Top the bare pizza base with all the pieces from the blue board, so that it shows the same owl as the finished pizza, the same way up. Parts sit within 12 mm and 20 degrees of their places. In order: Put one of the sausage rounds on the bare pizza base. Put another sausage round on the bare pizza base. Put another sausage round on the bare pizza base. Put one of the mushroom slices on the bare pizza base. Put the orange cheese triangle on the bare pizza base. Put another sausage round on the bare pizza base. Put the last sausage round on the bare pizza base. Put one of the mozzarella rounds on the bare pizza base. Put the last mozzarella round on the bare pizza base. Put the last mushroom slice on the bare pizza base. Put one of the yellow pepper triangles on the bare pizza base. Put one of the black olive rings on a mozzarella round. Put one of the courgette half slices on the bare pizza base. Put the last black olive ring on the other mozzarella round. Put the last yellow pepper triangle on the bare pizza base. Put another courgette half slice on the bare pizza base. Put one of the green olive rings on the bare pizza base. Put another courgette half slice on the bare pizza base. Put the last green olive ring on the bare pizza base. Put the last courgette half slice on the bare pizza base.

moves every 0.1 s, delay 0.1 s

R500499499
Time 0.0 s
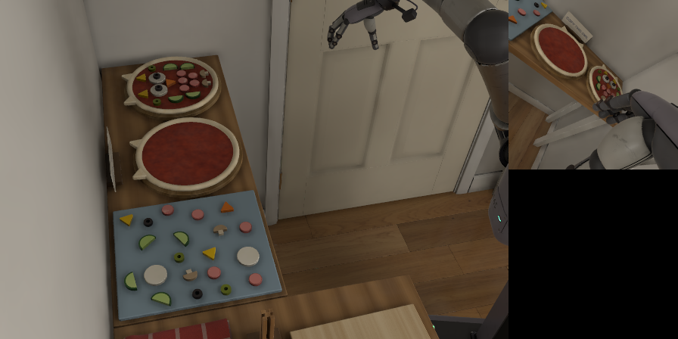C546 R557682526500600500400500507081t513490603i518589604m503590605r489590602e601632457

Rm500499500
Ri498500500m500484499r500491501
Ri496500500m500463488r500464495
Ri496500500m501453468r502447472
Ri497500500m502466463r502458456
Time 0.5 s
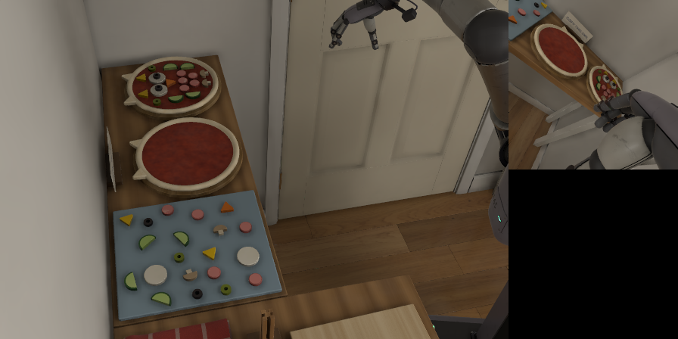C546 R557682526500600500400500507064t513490603i514589604m504544583r490542586e601632457

Rr502482465
Rr501497483
Rm500499495r500499494
Rm500500496r500500495
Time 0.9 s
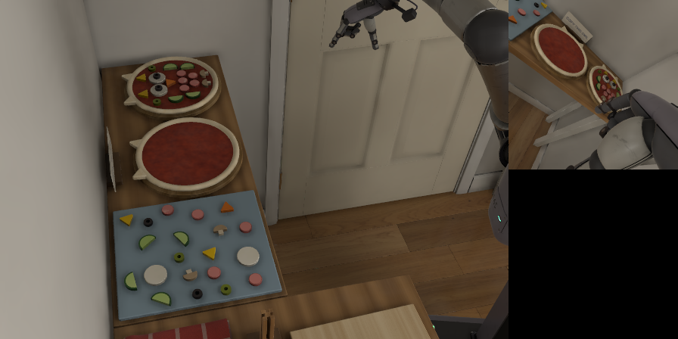C546 R557682526500600500400500507060t513489603i513589604m505536565r492533559e601632457

hold
R501500499e499497500
Re499494500
Re498490500
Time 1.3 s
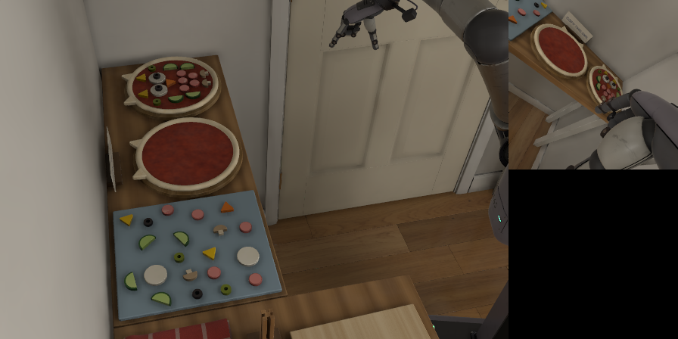C546 R557682526500600500400500507061t513489603i513589604m505537563r491534556e601631457

R500500498e497488501
Re496485501
Re496482502
R500500499e495479503
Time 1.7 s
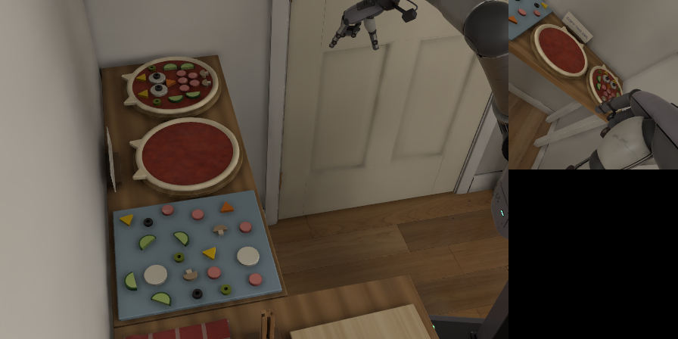C546 R557682526500600500400500507061t513489603i513589604m505537563r491534556e600626457

Re494478504
Re494477504
Re494477505
Re494477505
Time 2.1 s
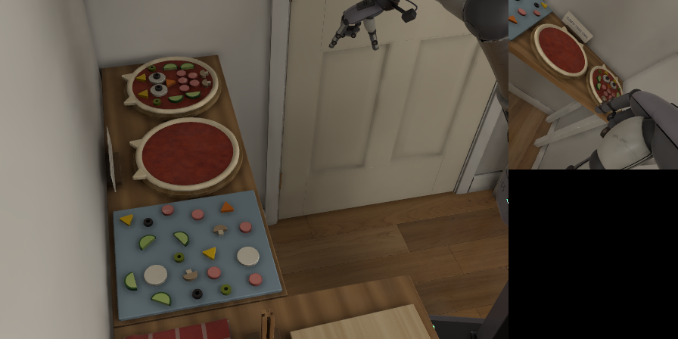C546 R557683526500600500400500507061t513489603i513589604m505537563r491534556e598619459

Re493477506
Re493477507
Re493478507
Re494481506
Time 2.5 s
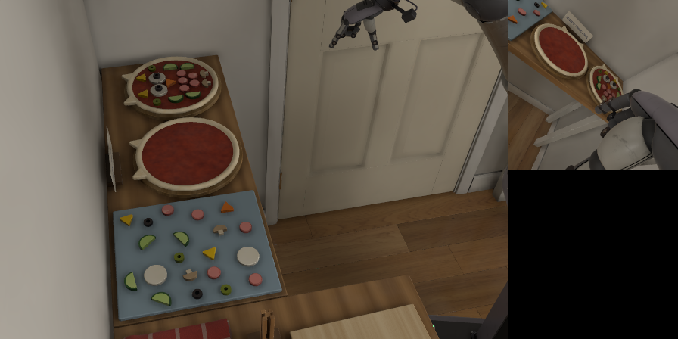C546 R557683526500600500400500507061t513489603i513589604m505537563r491534556e596611461

R501499499e495484506
Re496486505
Re497489504
hold
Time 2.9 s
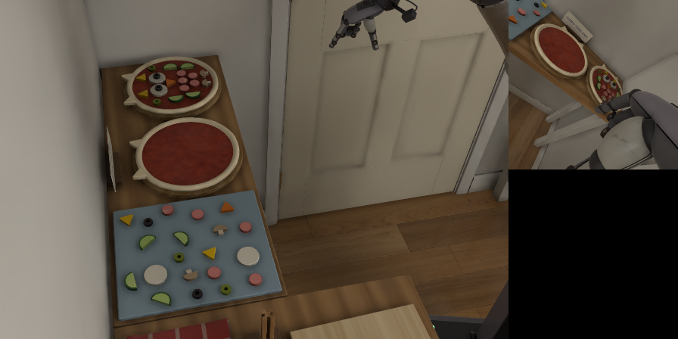C546 R557682526500600500400500507061t513489603i513589604m505537563r491534556e594606463

Re498495501
hold
hold
hold
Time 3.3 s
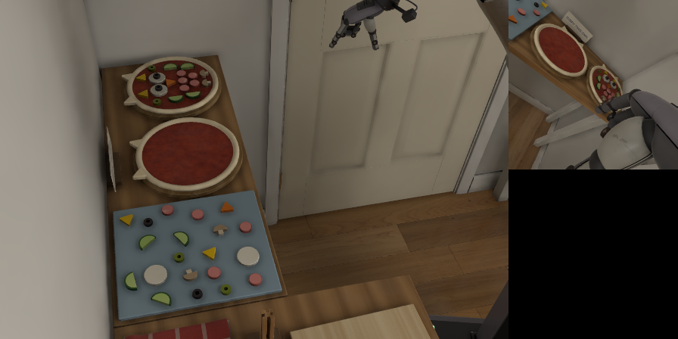C546 R557683526500600500400500507061t513489603i513589604m505537563r491534556e594605463

hold
R498507490500496500500t500505501i500496501
R496517480501491500500t500509500i500490498
R492532466501485500500t500512495i500486492
R490540459500481500500t500513488i500486486e494505501
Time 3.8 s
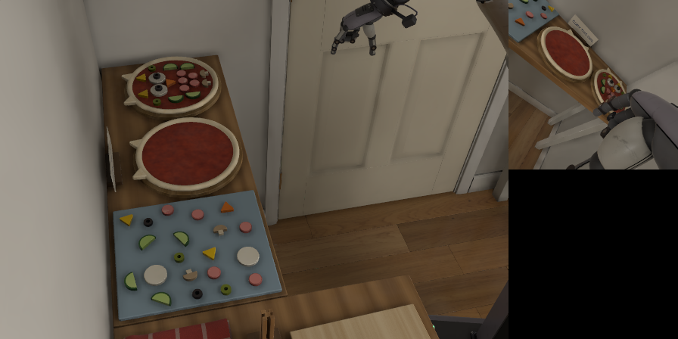C546 R555689519500600500400500496042t513501602i513574599m505537563r491534556e593606462

R491537461500482500500t500511487i500490489e498501507
R494528471500487500500t500511492i500492495e500499509
R497515483500493500500t500506499m500500499r500500499e500499505
Rt500501499m500500499r501500500
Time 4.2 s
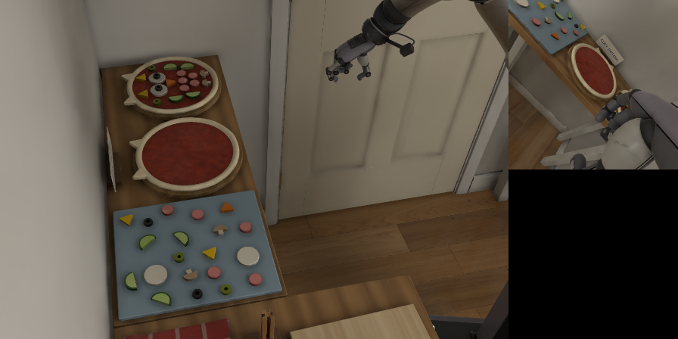C546 R553699510500600501402500481025t513513592i513564592m505537562r492534555e592606464

Rt500503498i500497499r501500500
Rt501512496i502489496m500500498r500500499
Rt500502499i500501500m500500501r499500500
Ri499504501m500500501
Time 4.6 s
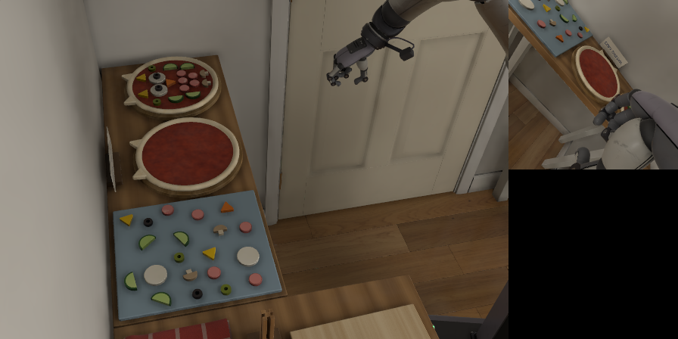C546 R553699510500600500402501481015t513519589i514558590m505537561r492534555e592606464

Ri499506502r500500501
hold
R501498498
hold
hold
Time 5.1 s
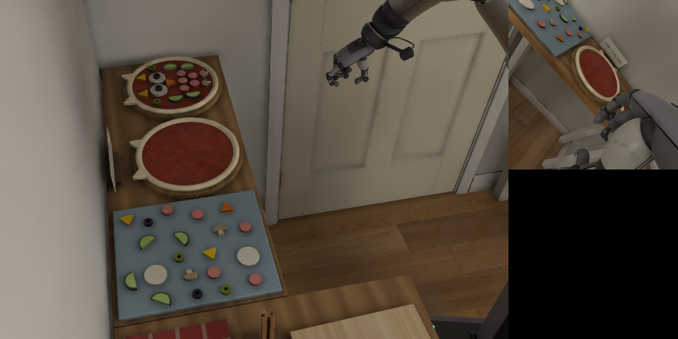C546 R553699510500600500402500481023t513515590i513564592m505537562r492534556e592606464

hold
hold
B501499503
B503494510
B506488521
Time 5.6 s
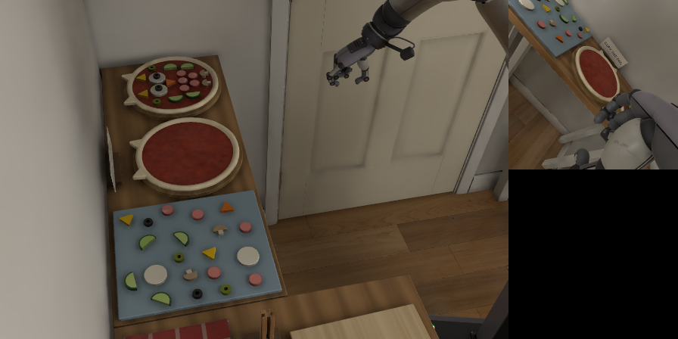C546 R552698509500600500402500480023t513515590i513564592m505537562r492534556e591606464

R499500500 B509481533
B512476544
B516470554
B519466563
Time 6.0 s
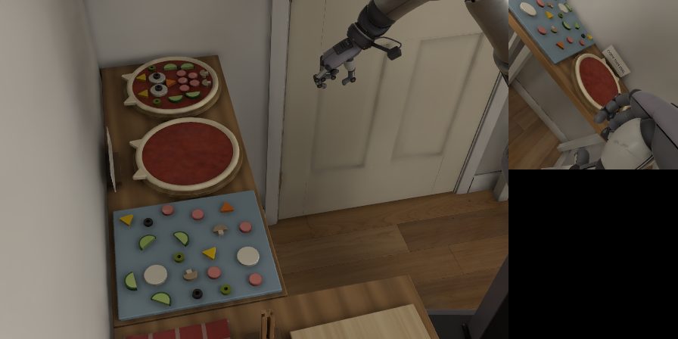C546 R541699507500600500404500471023t513515590i513564592m505537562r492534556e583606466

B521462570
B523459575
B525457580
B525456583
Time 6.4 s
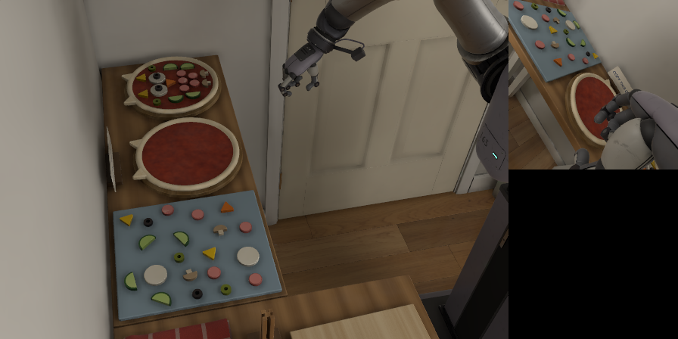C546 R519698499500600500412500452023t513515590i513564592m505537562r492534556e568606467

B525455583
B525456582
B525457579
B523460575
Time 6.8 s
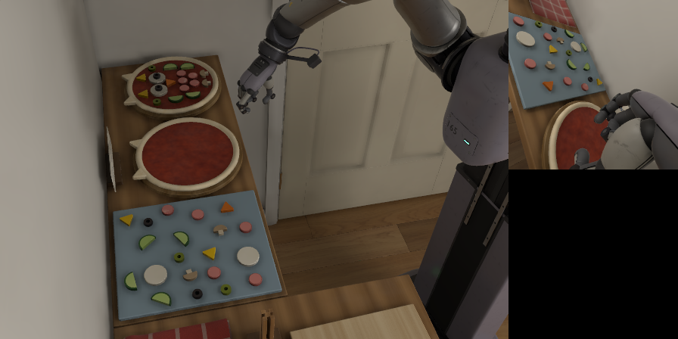C546 R494699482500600500428500431023t513515590i513564592m505537562r492534556e551606465

B521463569
B518467562
B515471553
B512477543
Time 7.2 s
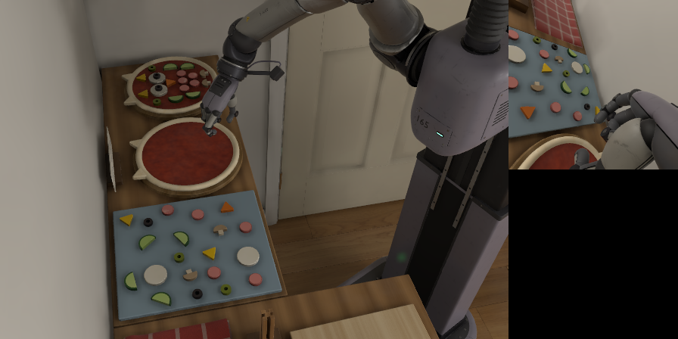C546 R479699467500600501442501419023t513515590i513564592m505537562r492534556e539606460

B509483531
B506489520
hold
hold
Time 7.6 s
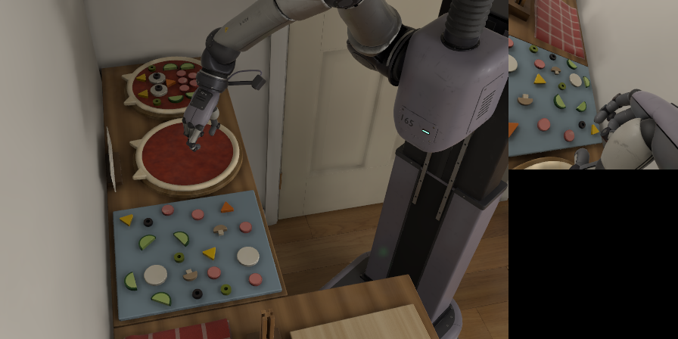C546 R474699460500600501447501415023t513515590i513564592m505537562r492534556e535606458

hold
hold
hold
hold
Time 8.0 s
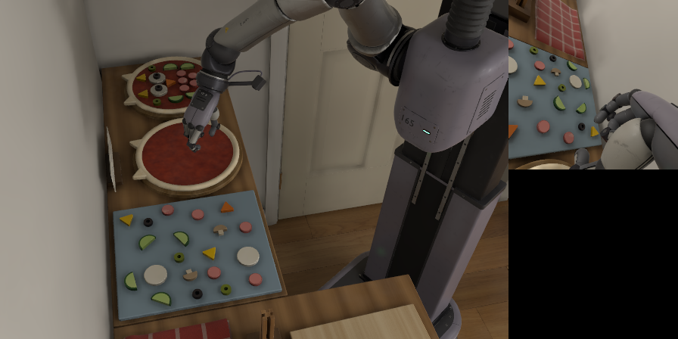C546 R475699461500600500447500415023t513515590i513564592m505537562r492534556e535606458

hold
hold
R505504491500495500500
R509510482499488500500
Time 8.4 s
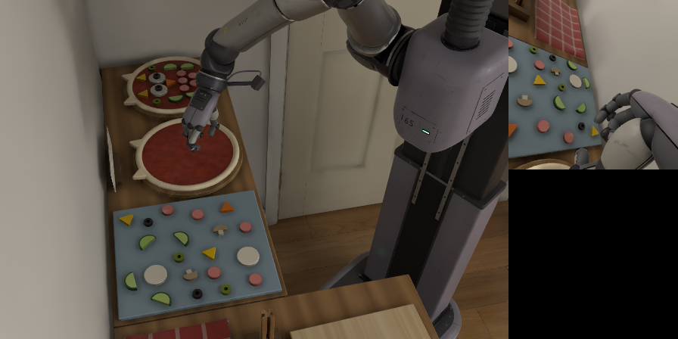C546 R475699461500600500447500415023t513515590i513564592m505537562r492534556e535606458

R516520466499477500500
R522528453500469500500
R527535444500463500500e488516489
R529537438500460500500e486518489
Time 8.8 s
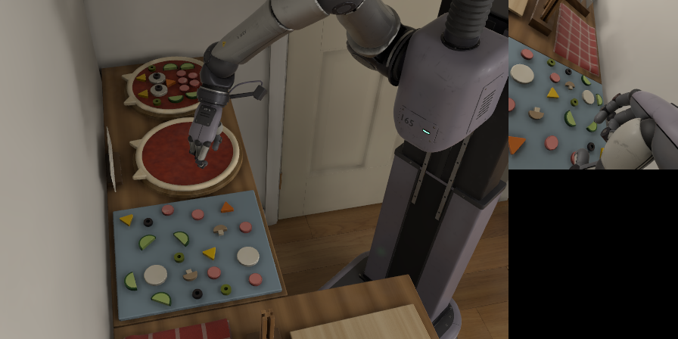C546 R480706449500600500471500404023t513515590i513564592m505537562r492534556e532610454

R530538437500459500500
R530538437499458500500e486527483
R531538437499458500500e487531482
R530537438499459500500e488534481
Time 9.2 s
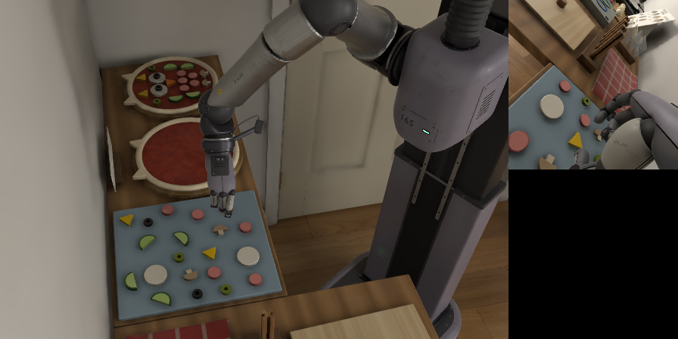C546 R491721426500600500526500403023t513515590i513564592m505537562r492534556e527619449

R528535443499462500500e489535483
R524530449500467500500e492535483
R519523461500474501500e495529486
R513515473499482501500e496520491
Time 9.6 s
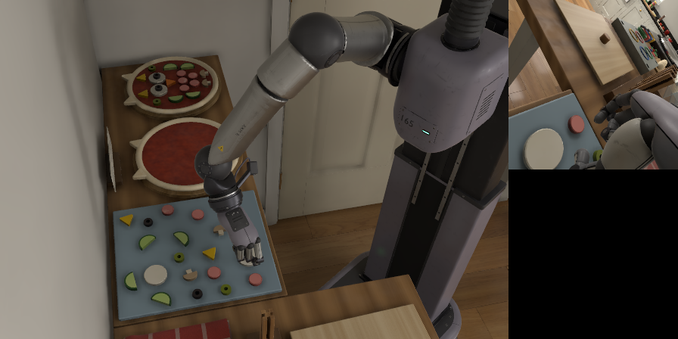C546 R499731409500600501559500419023t513515590i513564592m505537562r492534556e525630443

R508508486499490500500e497511496
Re497505500
R502500499
hold
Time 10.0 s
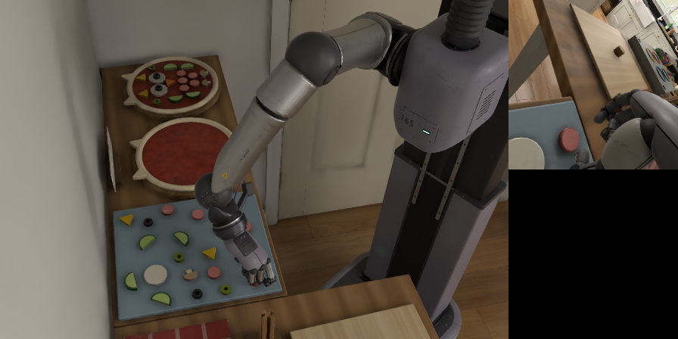C546 R501734404500600500569500427023t513515590i513564592m505537562r492534556e524633442

hold
hold
R501500501
R501503501
R501505502
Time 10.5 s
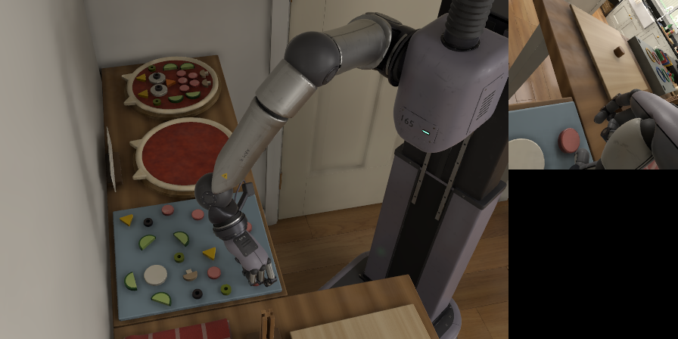C546 R501734404500600500569500427023t513515590i513564592m505537562r492534556e524634442

R501506502
R502506502
R502506502
R502507502
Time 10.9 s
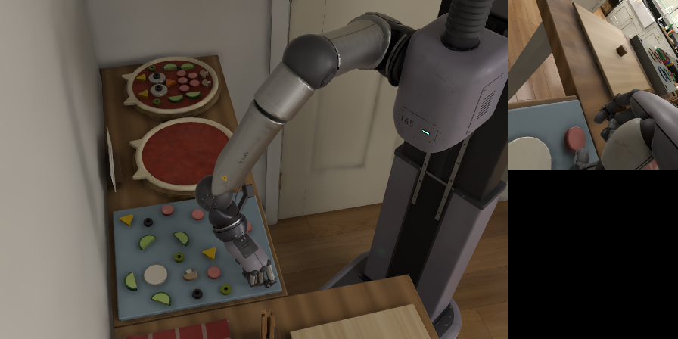C546 R501736405500600500569500427023t513515590i513564592m505537562r492534556e523635442

R501507501
R501507500500500501500
R501506500
R501506500
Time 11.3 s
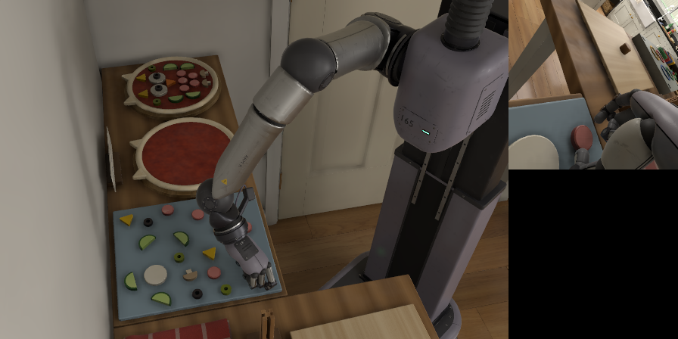C546 R501739405500600500568500427023t513515590i513564592m505537562r492534556e522637442

R501506500
R500507500
R501507500
R501507501
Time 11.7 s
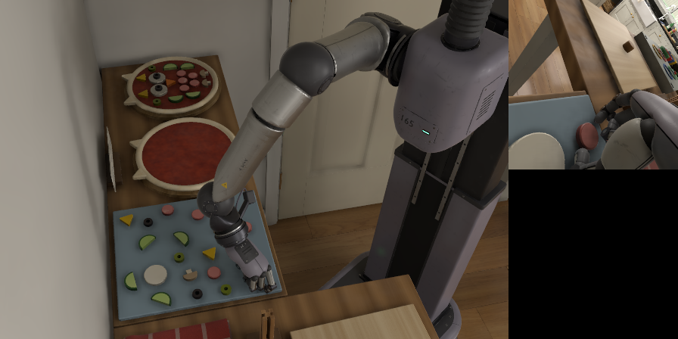C546 R501741405500600500569500427023t513515590i513564591m505537562r492534556e522639441

R501499500
hold
hold
hold
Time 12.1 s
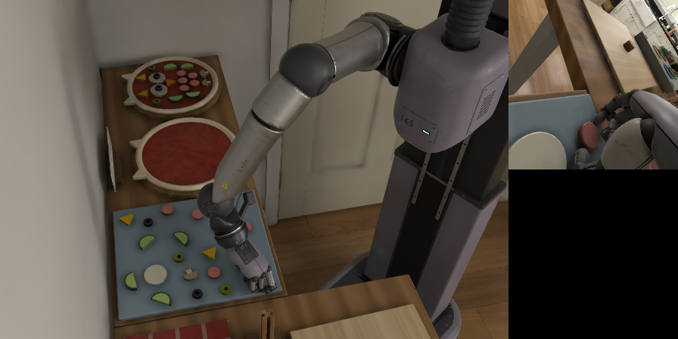C546 R501741405500600500569500427023t513515590i513564591m505537562r492534556e522638441

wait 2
Rt500501500i500499500
Rt501504500i501495500
R501500501
Ri501495500
R501498501t500503500i500495500
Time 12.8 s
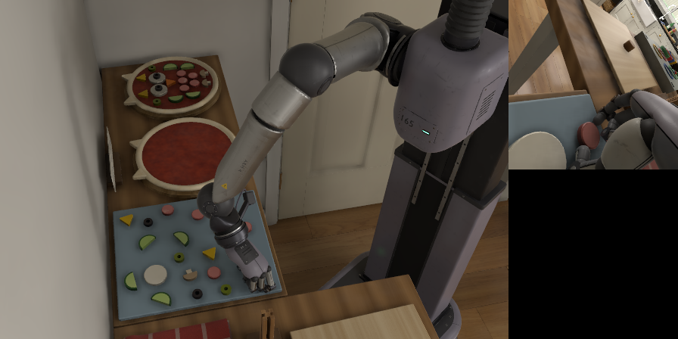C546 R501741405500600500569500427016t514519590i514558591m505537562r492534556e522638441

R501495500i500495500
R501491500t500503500i500495500
R501487502t500500499i500499499
R498483510t501503499i501497498m500500498r500500498
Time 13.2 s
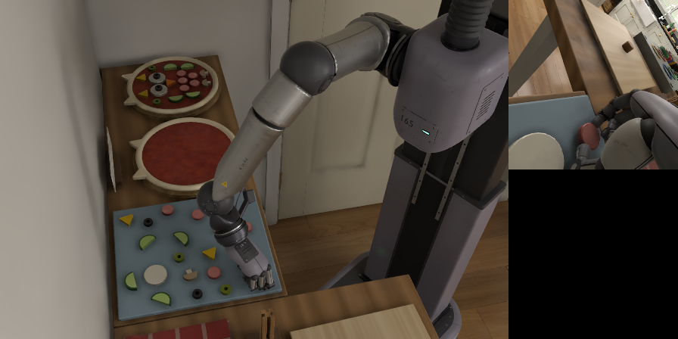C546 R501739405500600500568500427014t514520590i514556592m505537562r492534556e522637442

R495480522t501504499i501496498m500500497
R489479541501500499500r500500497
R485480557t500505498i501494498m500500497
R481484570r500500498
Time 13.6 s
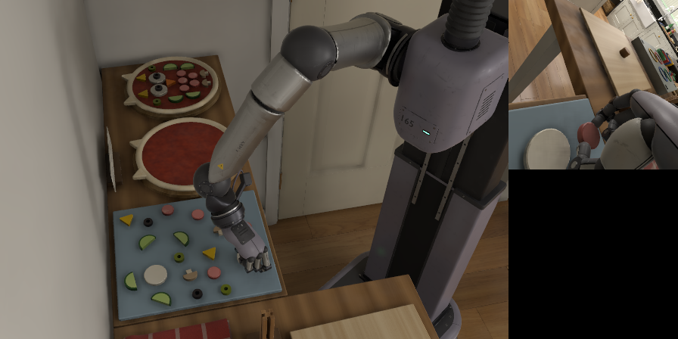C546 R497732419500600500568500427012t514522590i515555591m505537558r492534552e521630446

R480490576500500500500i501494498m500500497r500500498
R480495578r500500498e476490535
R480498578
R479499578t500504499i501493498m500500498r500500498
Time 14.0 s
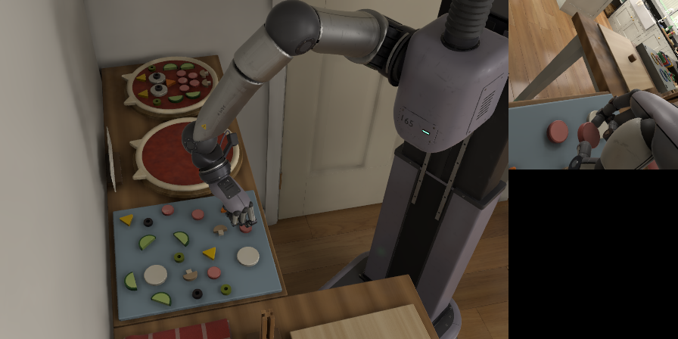C546 R490730445500600500568500427011t515522590i515556591m505537556r492534550e514626457

R479500578
R480500578
R480499578m500501498r500501498
R480499578e478510540
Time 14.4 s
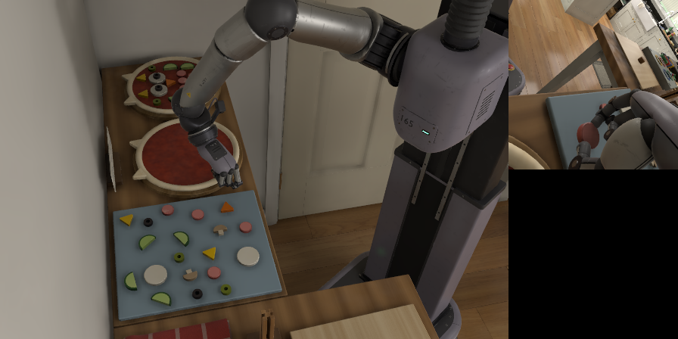C546 R483730469500600500568500427012t514522591i515555592m505537554r492534549e506627469

R480499577
R482500571
R484502563r500501499
R488506547
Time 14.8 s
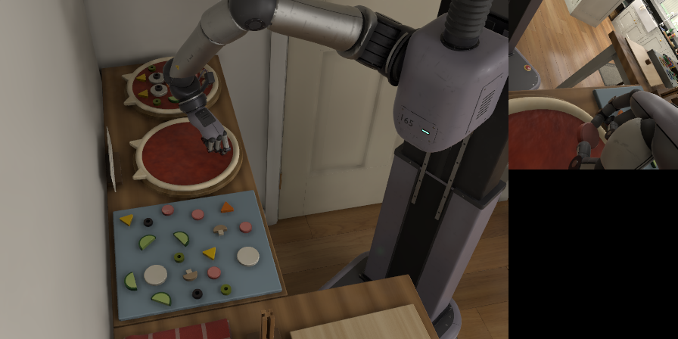C546 R476730493500600500568500427012t514522591i515555592m505538553r492535547e499632482

R492510533
R496513517
R499513507
R500512501
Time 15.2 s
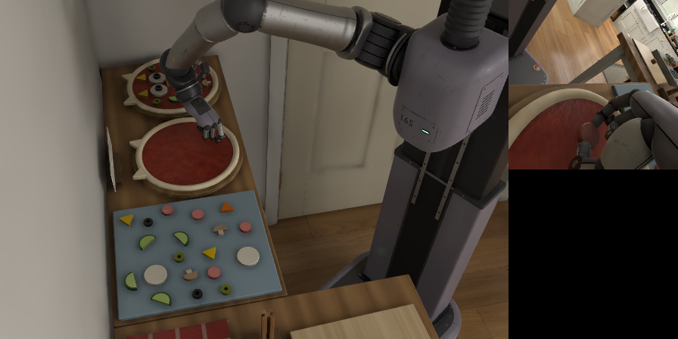C546 R474734502500600500568500427012t514522591i515555592m505538553r492536546e496637487

R501511499
R501509499
R501507500
R501504500
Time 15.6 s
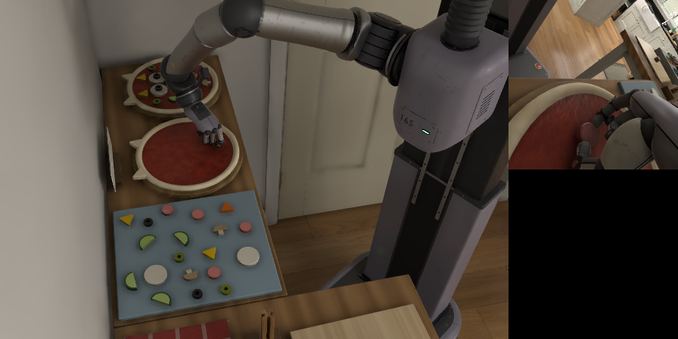C546 R474738502500600500569500427012t514522591i515555592m505538553r492536546e495640487

hold
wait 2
Rt500502499i500497499
Rt499500500i500499500
Rt500498500i500501500
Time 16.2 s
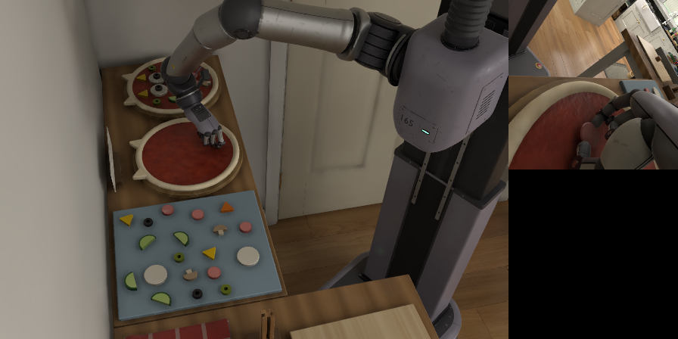C546 R474739502500600500568500427012t514522591i515555592m505538553r492536546e495640488

Rt500497500i500503500
Rt500496500i500504500
Rt500496500
Rt500498500i500503500m500499503r500499503
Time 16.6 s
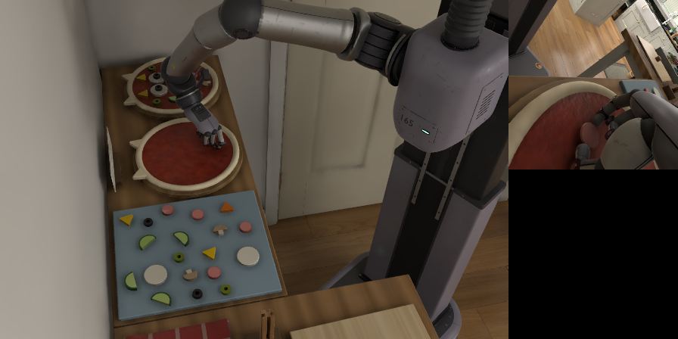C546 R474739502500600500568500427019t514517591i515560592m505538553r492536546e495640488

Ri499502499m500500505r500499504
R501498500m500500505r500500505
R501495500m500500505r500499505
R501492500t500501499m500499504r500499504
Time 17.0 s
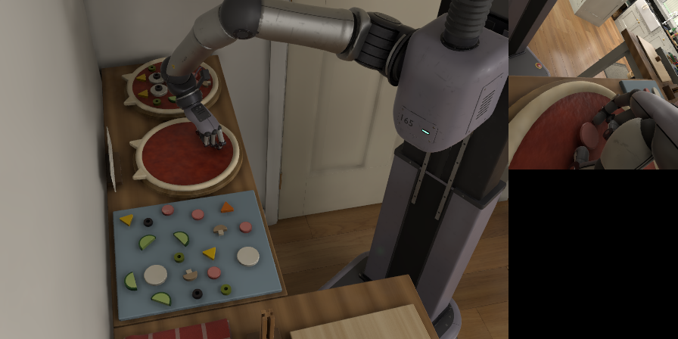C546 R474738502500600500568500427020t514517591i514561591m505537558r492535551e495640488

R501488499m500499503r500499503
R503484495m500500502e505486498
R506481486r500500501
R511482471
